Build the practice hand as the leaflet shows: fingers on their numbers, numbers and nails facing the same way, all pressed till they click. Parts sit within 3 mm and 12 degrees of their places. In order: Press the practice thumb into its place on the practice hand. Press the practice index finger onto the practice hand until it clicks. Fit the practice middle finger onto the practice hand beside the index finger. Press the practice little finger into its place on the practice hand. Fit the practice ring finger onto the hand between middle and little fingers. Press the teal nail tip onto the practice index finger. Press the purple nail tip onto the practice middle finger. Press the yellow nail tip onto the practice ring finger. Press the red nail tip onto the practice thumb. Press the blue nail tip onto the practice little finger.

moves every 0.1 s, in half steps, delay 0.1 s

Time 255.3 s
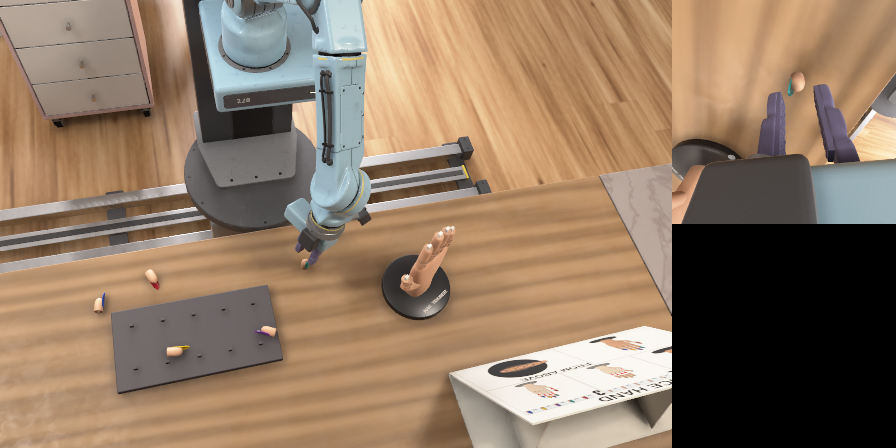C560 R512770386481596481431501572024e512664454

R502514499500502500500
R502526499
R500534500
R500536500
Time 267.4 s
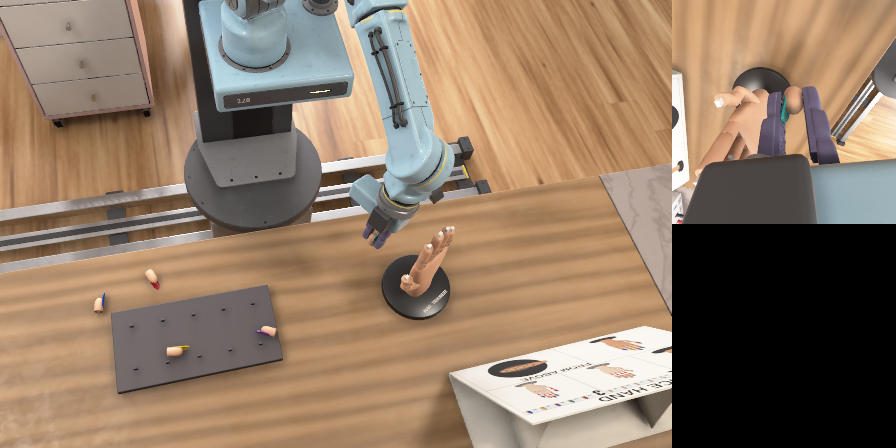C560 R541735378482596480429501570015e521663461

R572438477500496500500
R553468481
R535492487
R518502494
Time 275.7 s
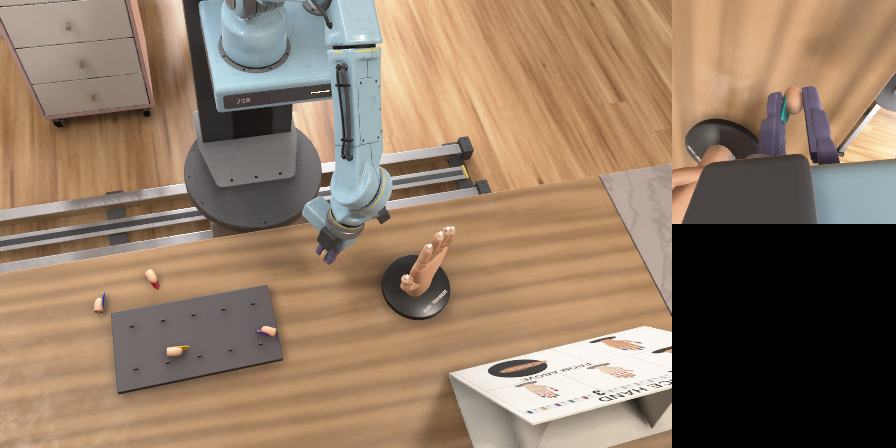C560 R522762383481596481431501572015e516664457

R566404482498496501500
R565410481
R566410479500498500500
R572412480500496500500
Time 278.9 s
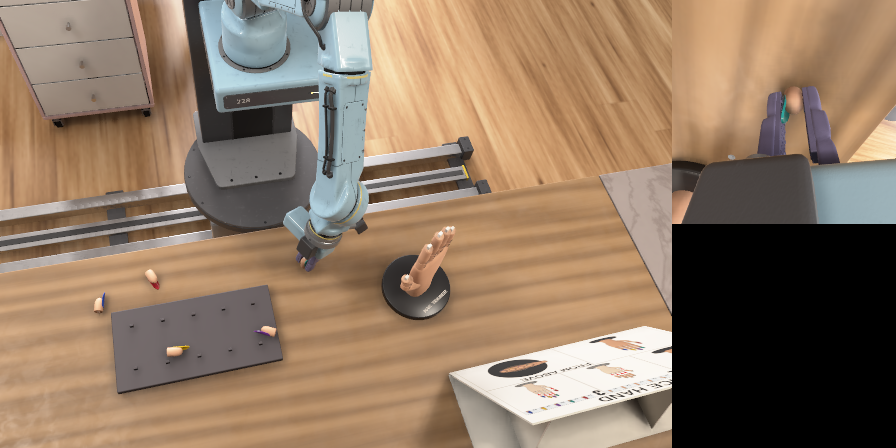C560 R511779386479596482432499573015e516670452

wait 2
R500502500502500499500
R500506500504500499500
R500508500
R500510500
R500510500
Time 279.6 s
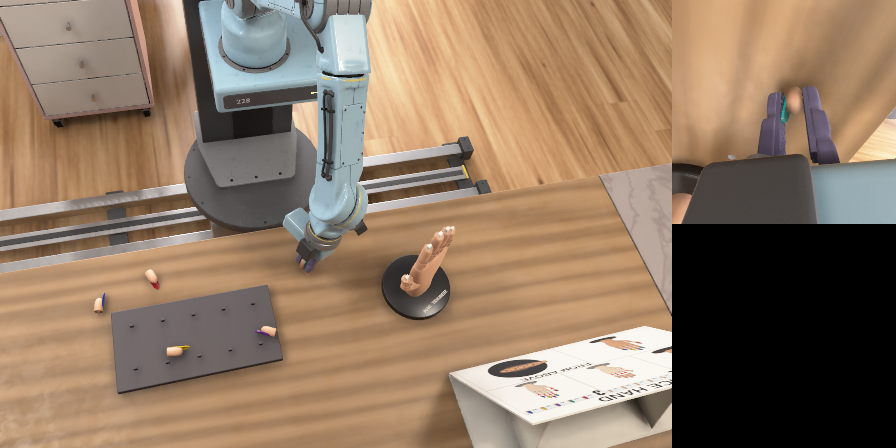C560 R511780386479596484432498573015e515671451

R500510500
R500500500
hold
hold
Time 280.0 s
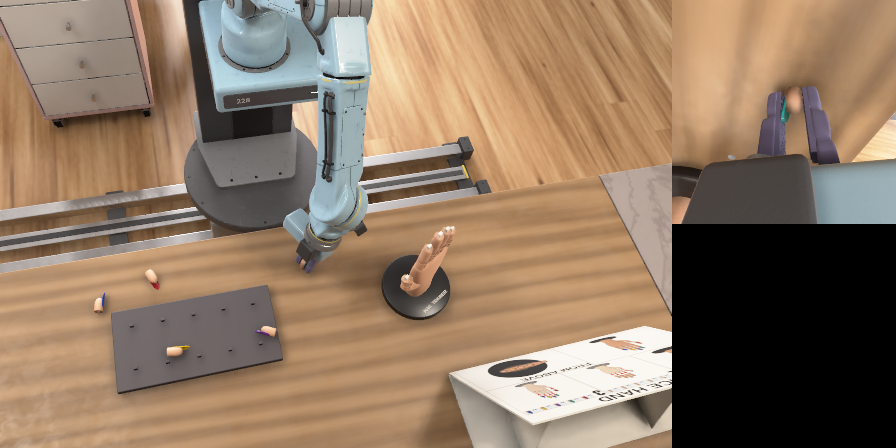C560 R511781386479596484432497573015e516671450

hold
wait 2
R500500500500500500510
R500500500500500500509
hold
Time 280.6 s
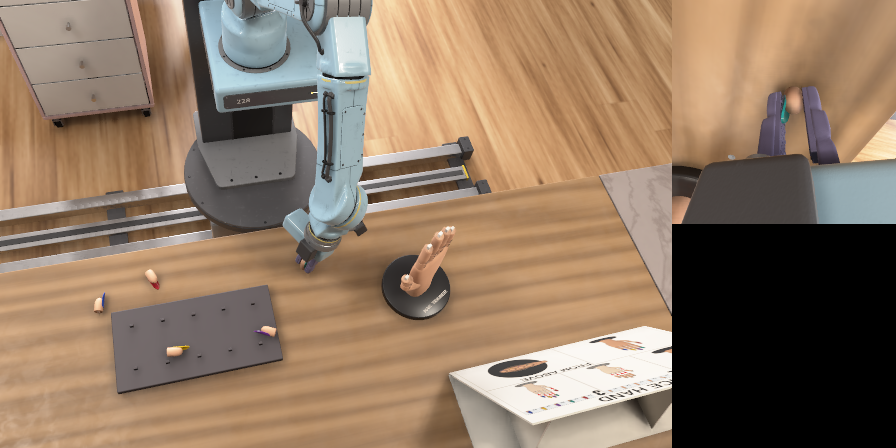C560 R511781386479596484432498573017e515671450

hold
R502500499
R504500495
R504496495
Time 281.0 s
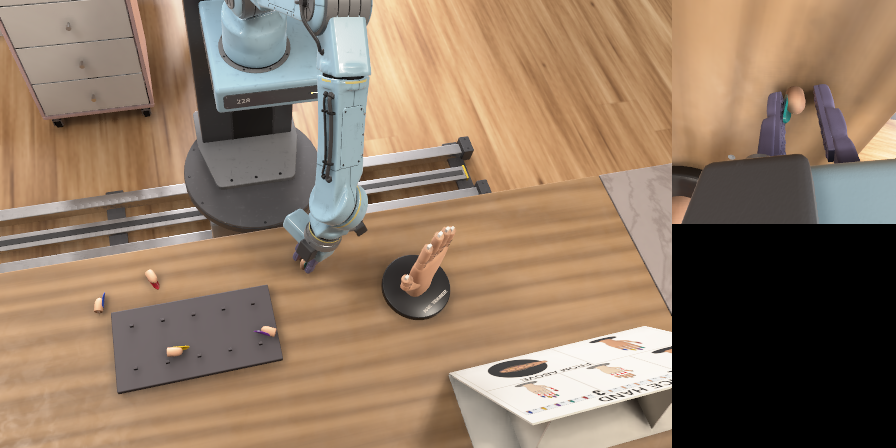C560 R511781386479596484432498573024e515671450

R502488496
R500474500
R500462500499500498500
R498458501496498498500
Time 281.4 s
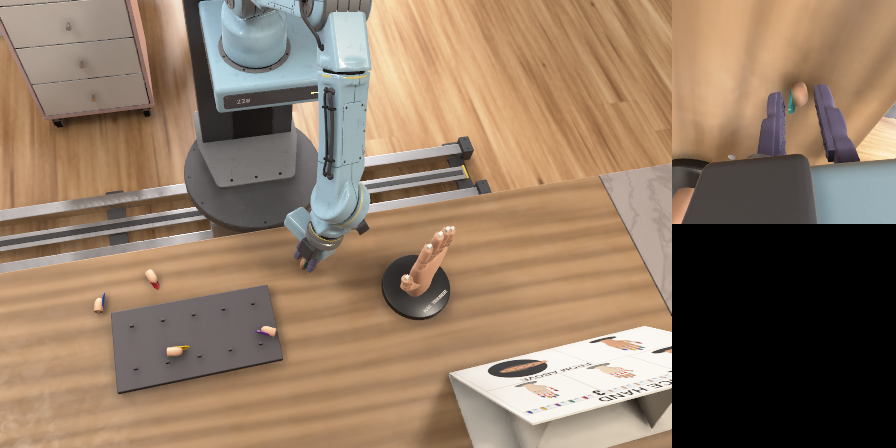C560 R512777386479596483432498573024e515670451

R498466501496498498500
R500480503
R498492501499500498500
hold
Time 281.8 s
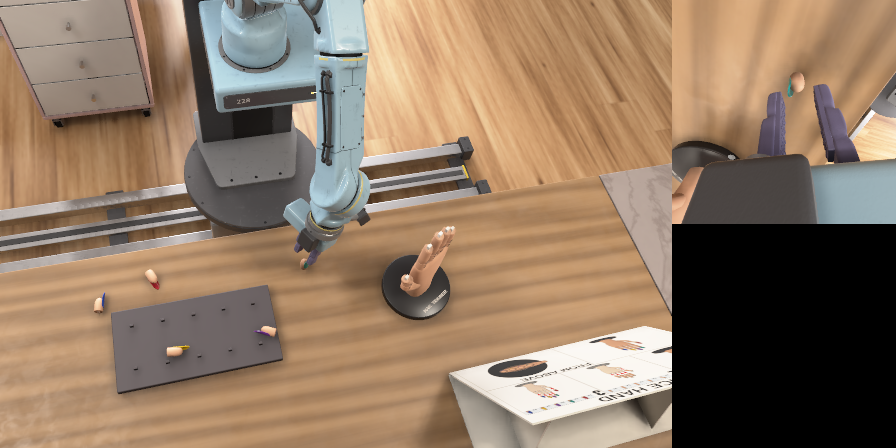C560 R511771386481596481431500572024e513665454

hold
hold
R502504499
R502512499
R502526499500502500500
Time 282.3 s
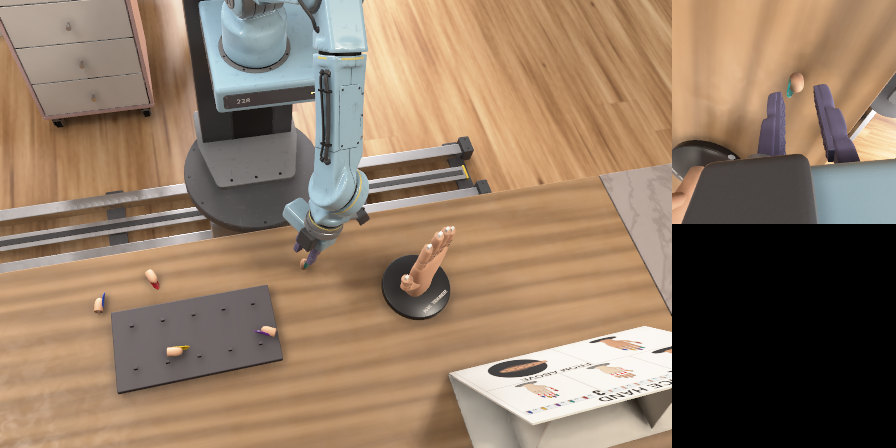C560 R511771386481596481431501572024e513665454

R502536499
R502538499
R498532501
R498522501
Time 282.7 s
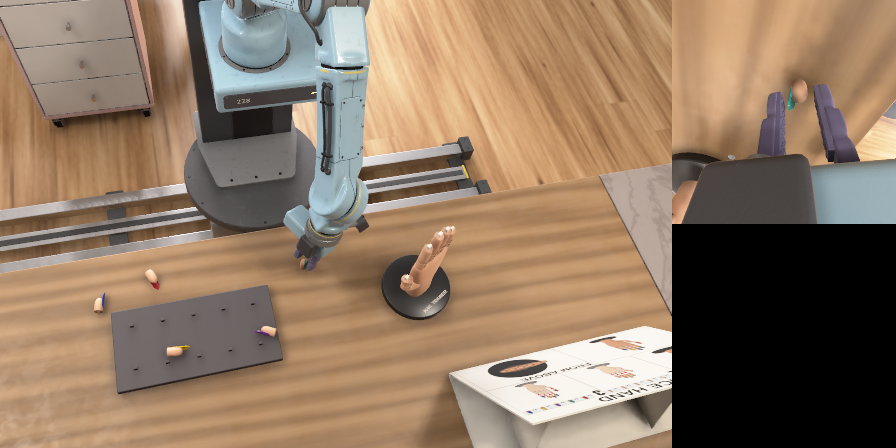C560 R512777386481596481432501573024e515669452

R498512501
hold
hold
hold
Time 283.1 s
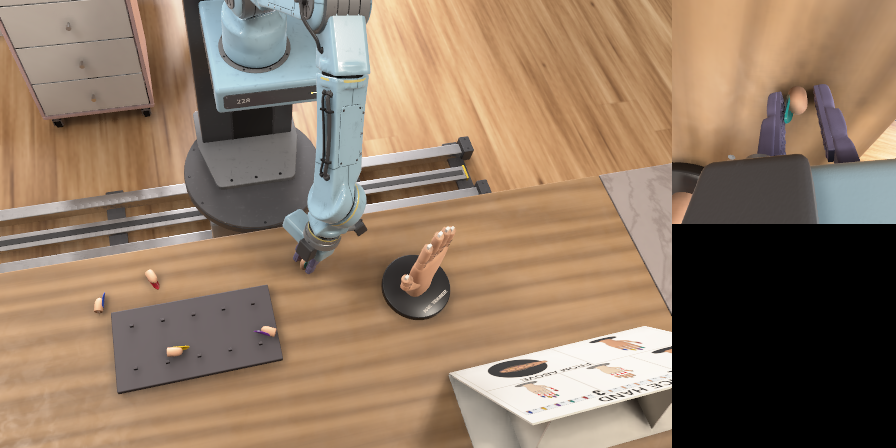C560 R511781386481596481432501573024e515671451

R500500500500500500476
hold
hold
hold
hold
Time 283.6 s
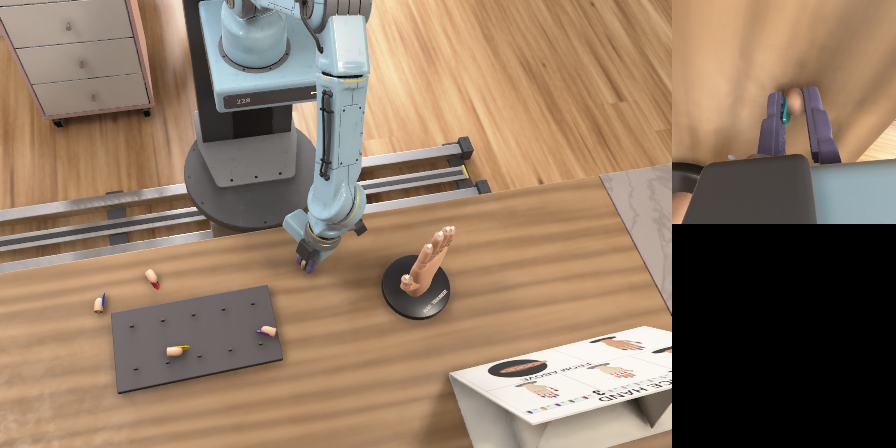C560 R511781386481596481432501573016e515671451

hold
R500496500
R503490500
R510472497
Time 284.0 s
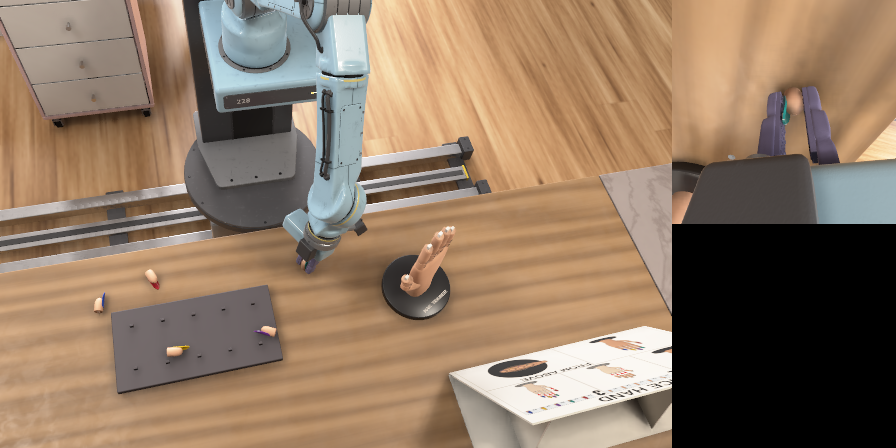C560 R511780386481596481432501573015e515671451

R524450492
R541426488500498500500
R556408485
R566398482500498500500
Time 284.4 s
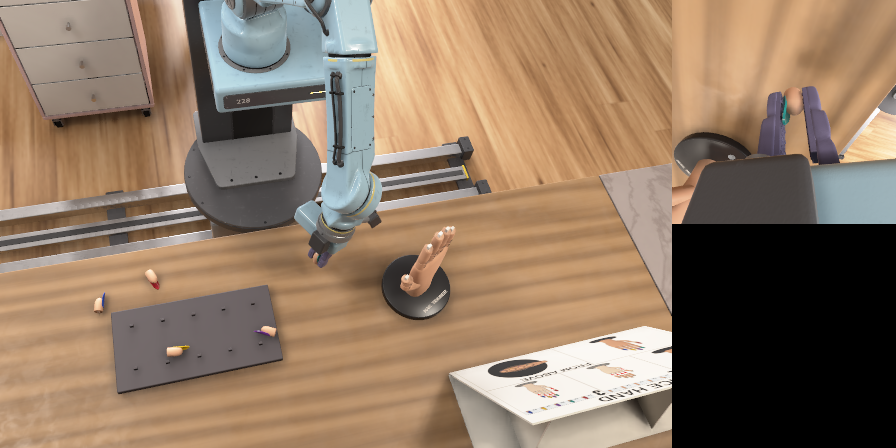C560 R518767384481596481431501572015e516666455

R572394480
R574394479500496500500
R575396478
R575400478498498501500
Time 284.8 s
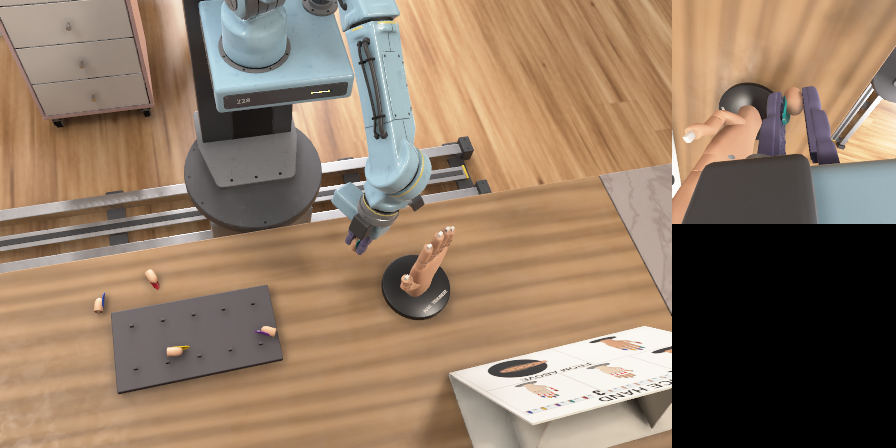C560 R534744380482596480429501571015e519662461

R580404477498498501500
R576420480
R572440477500498500500
R559466482
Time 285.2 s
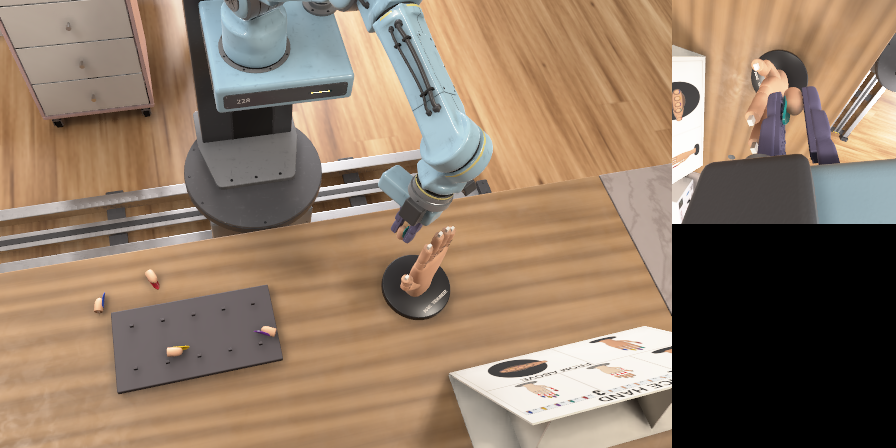C560 R551724375481596480429501570015e525667460

R538490488500498500500
R520500493
hold
R502502499
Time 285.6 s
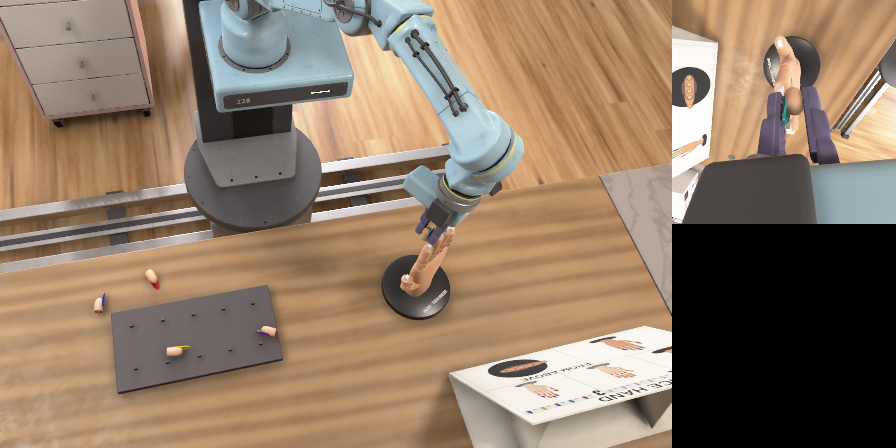C560 R558722373482596480428501569015e529675456

hold
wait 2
R487500502
R471504508
R449516515500502500500
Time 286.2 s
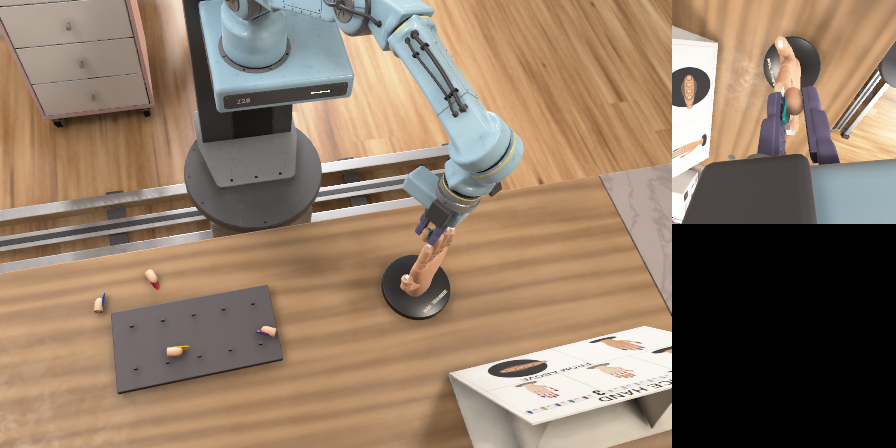C560 R557722373481596480428501569015e529674456

R432538519
R422562522501504502500
R419582524
R425594522503504500500
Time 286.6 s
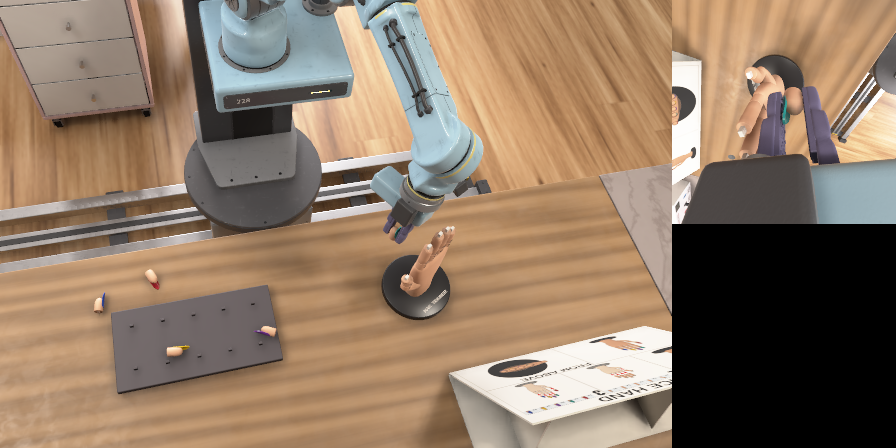C560 R543730377481596480429501570015e523664461

R428600523
R431600520500502500500e478502484
R432600519500504500500e481510477
R432600519501504502500e486520473
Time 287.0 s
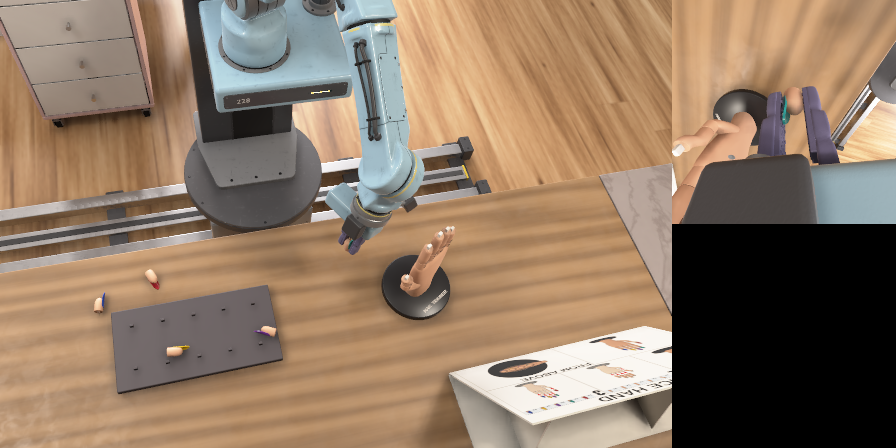C560 R527751382480596481431500572015e518662460

R437600518501504502500
R450586516
R461568511
R477544506
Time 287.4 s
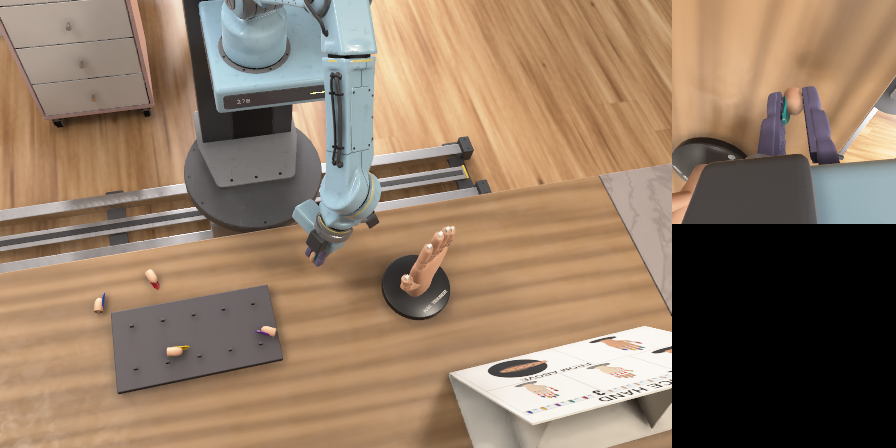C560 R514772385479596482433499574015e515667454

R492524503
R498510501
hold
hold
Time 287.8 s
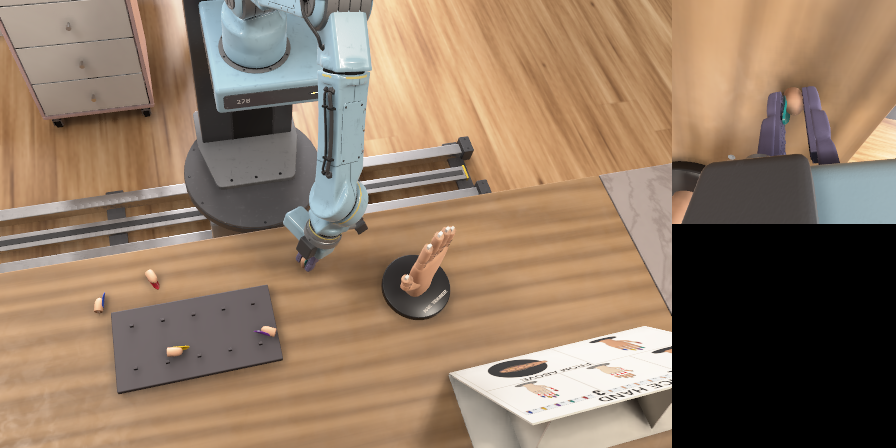C560 R511779386479596482432499574015e515670451

hold
R500502500503502500500
R500504500504502499500
R500506500504500499500
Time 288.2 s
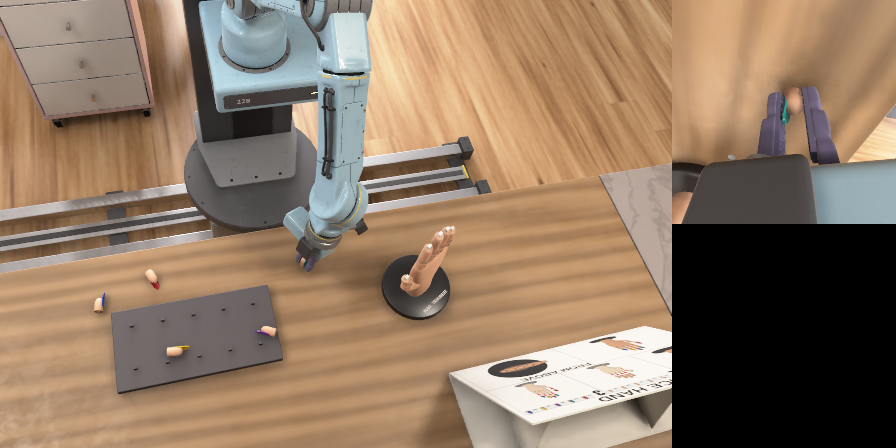C560 R511779386479596483433498574015e515670451

R500508500
R500510500
R500510500
R500510500
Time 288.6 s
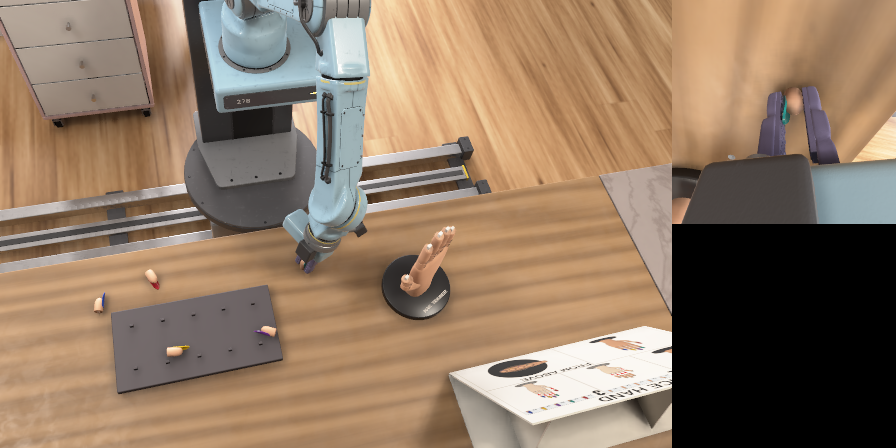C560 R511781386479597485433497574015e515672450

R500500500
hold
hold
hold
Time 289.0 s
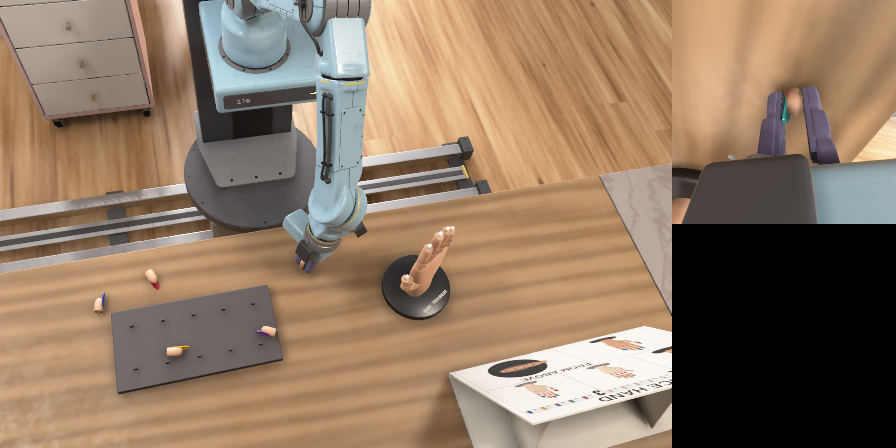C560 R511781386479597485433497574015e515672450

hold
hold
R500500500500500500510
R500500500500500500509
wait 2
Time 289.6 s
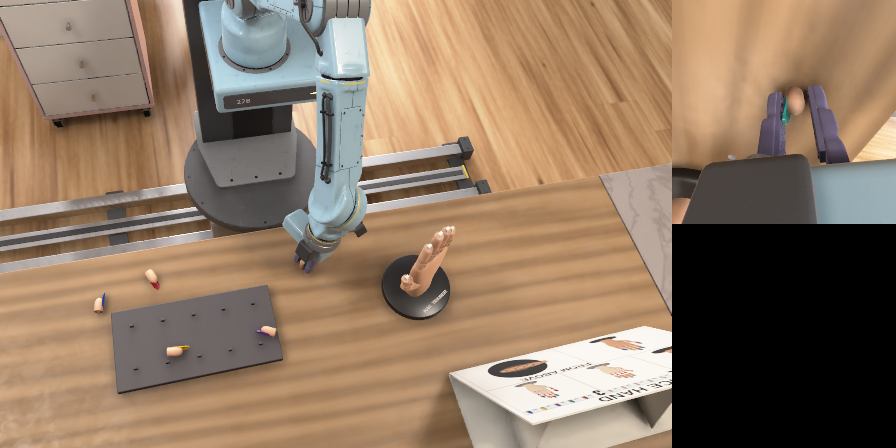C560 R511781386479597485433497574024e515672450

R502500499
R504500495
R504494495
R502484496
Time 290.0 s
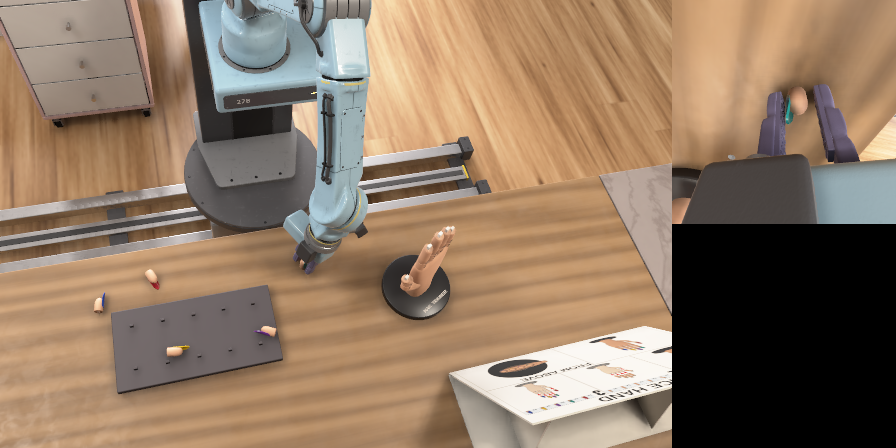C560 R511781386479597485433497574024e515672450

R500472500
R498460501497498500500
R500458503496496498500
R500466503496496498500
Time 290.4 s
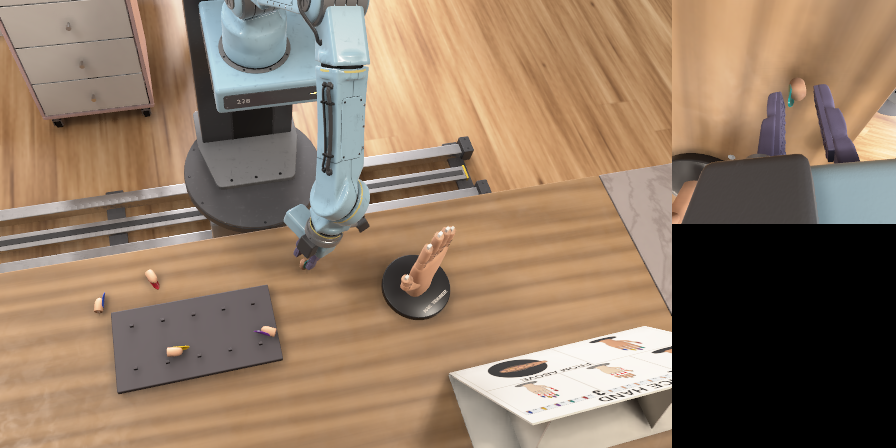C560 R511774386480596483432499573024e514669452

R498482501496496498500
hold
R500498500
hold
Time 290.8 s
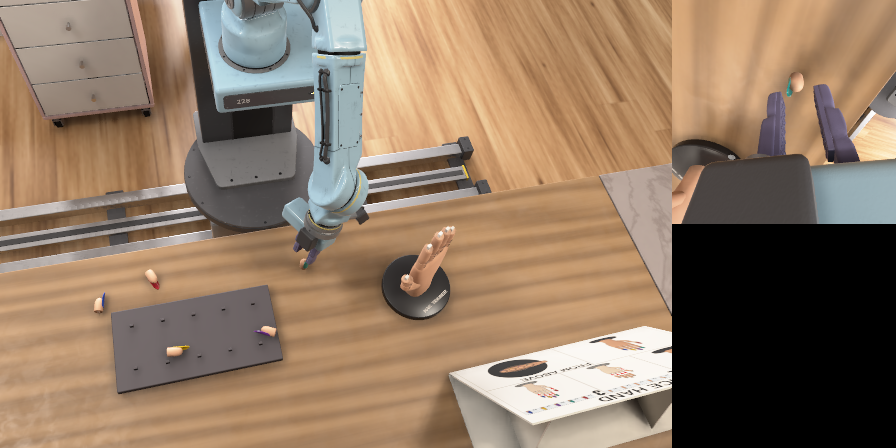C560 R511770386481596481431501572024e512665455

hold
R502506499500502500500
R502514499
R502526499500502500500
R500536500500502500500
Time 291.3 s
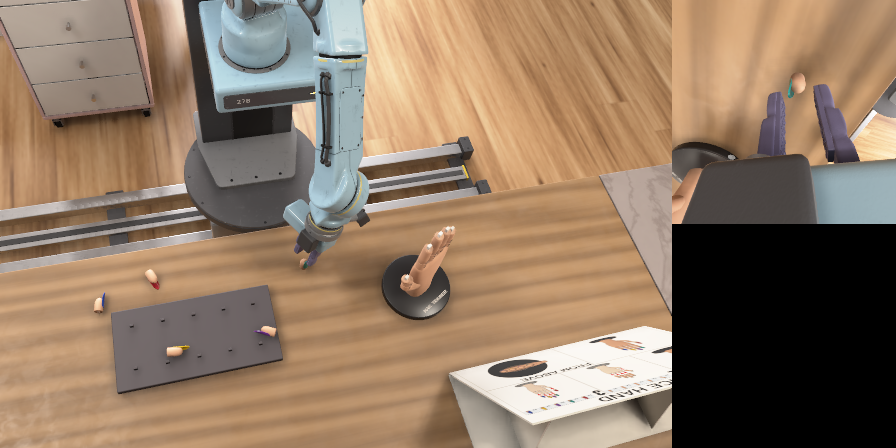C560 R511772386481596481431501573024e513666454

R500538500
R498532501
R498522501
R498510501
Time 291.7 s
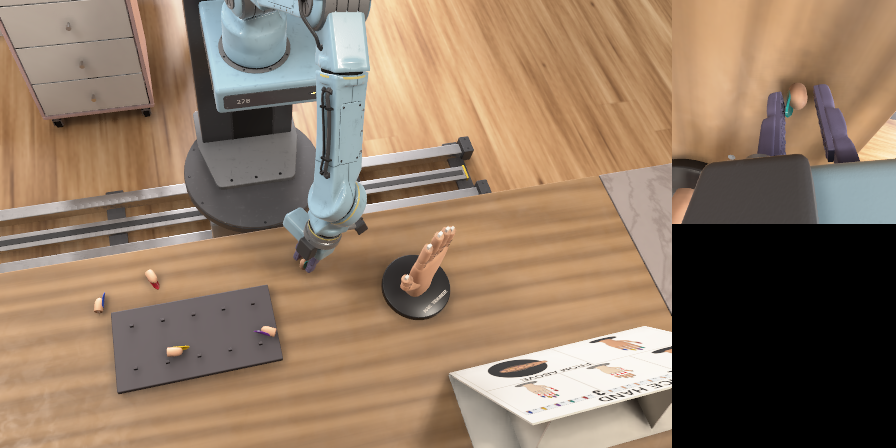C560 R511780386481596481432501573024e515670451

hold
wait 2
R500500500500500500476
hold
hold
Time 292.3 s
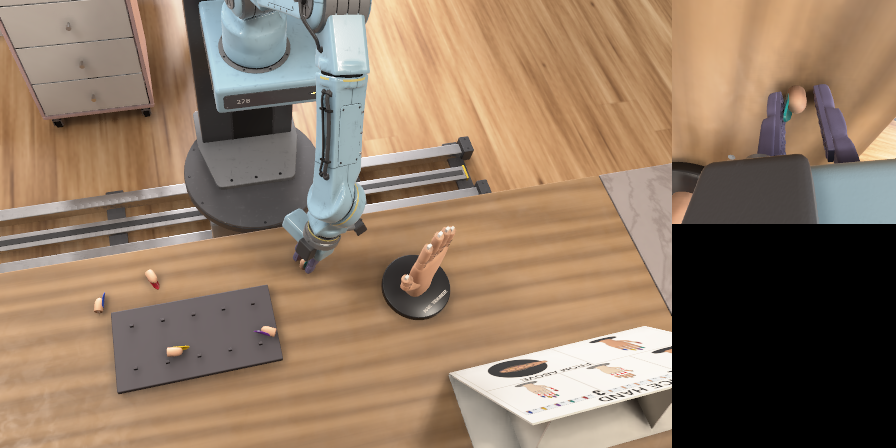C560 R511781386481596481432501573024e515671451

hold
hold
hold
R502498499
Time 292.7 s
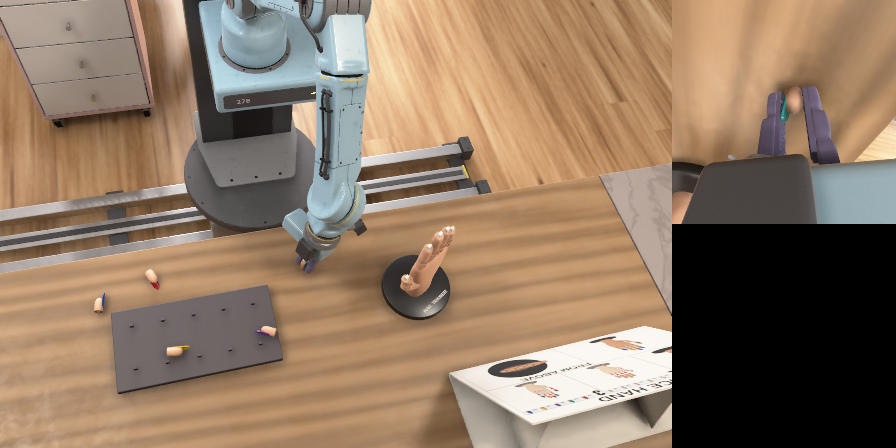C560 R511780386481596481432501573015e515671451

R503492500
R507478500
R516462496
R530442491
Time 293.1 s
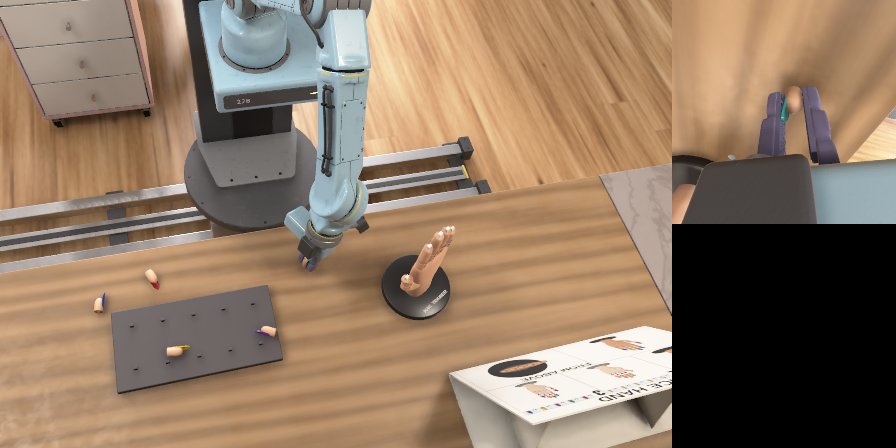C560 R512777386481596481432501573015e515669452

R545422487500498500500
R554412486500496500500
R562406483
R566404482498498501500
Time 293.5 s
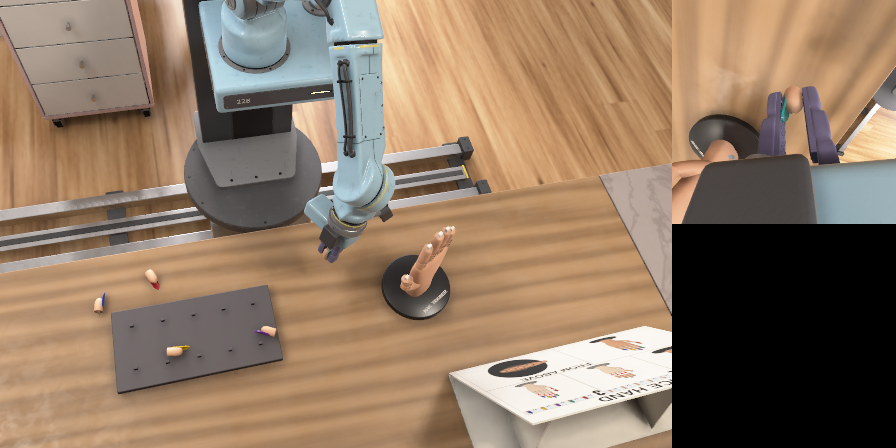C560 R523760383482596481430501572015e516664457

R566408482498496501500
R569406480
R568410481500498500500
R572412480500496500500
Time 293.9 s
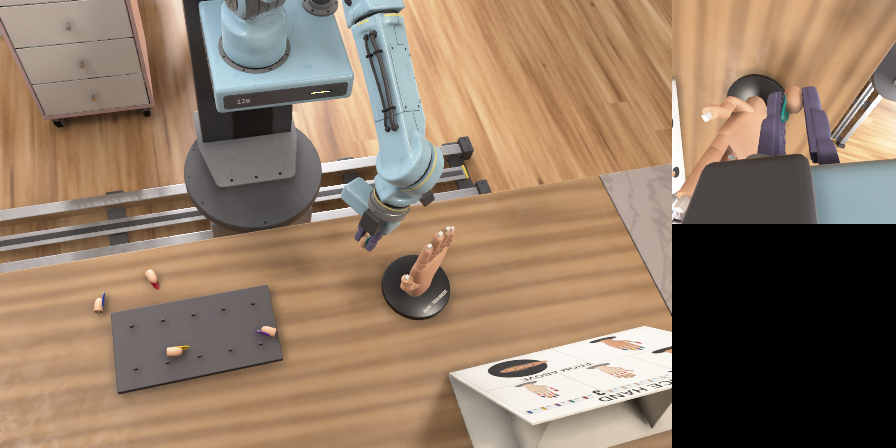C560 R537739379482596480429501570015e520662462

R574418479
R569436480500498500500
R562458483500498500500
R547478486
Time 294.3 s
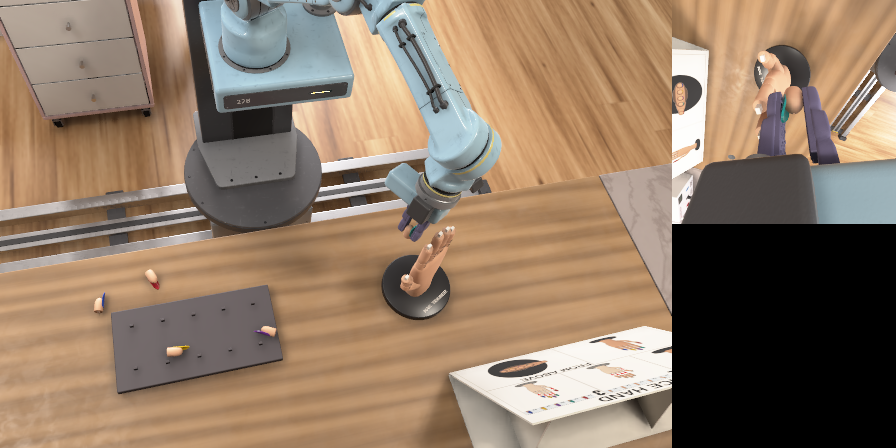C560 R553723375482596479427501569015e525668460

R529494489500498500500
R513504493
R503504498
hold
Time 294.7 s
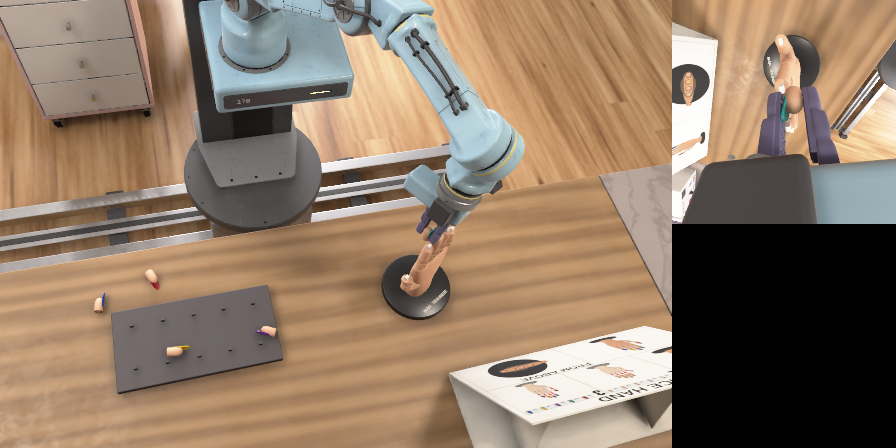C560 R558721373482596479427501568015e529675456

hold
R485502503
R467506509
R446518517500502500500
R428536520501502502500
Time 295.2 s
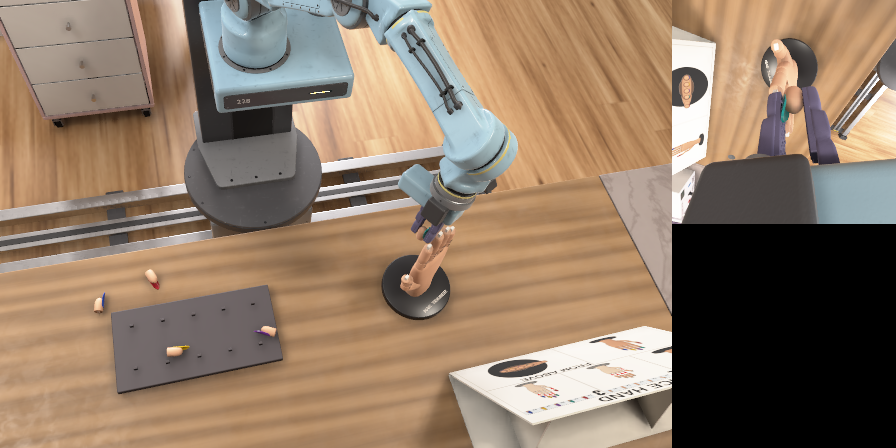C560 R555722374482596479427501568015e527671458

R418554522501502502500
R411572524501502502500
R414584525501504502500
R420590523e469488495
